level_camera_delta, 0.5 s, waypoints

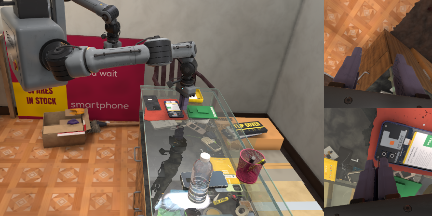R 169 699 1243, 0 100 0, -56 0 83, 9. L -235 661 1649, 0 100 -1, 83 0 56, 50. Base. Camera 1723, 5 50 87, 100 -9 0

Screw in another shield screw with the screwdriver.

R503500499500366500491 L500500500 B500500500
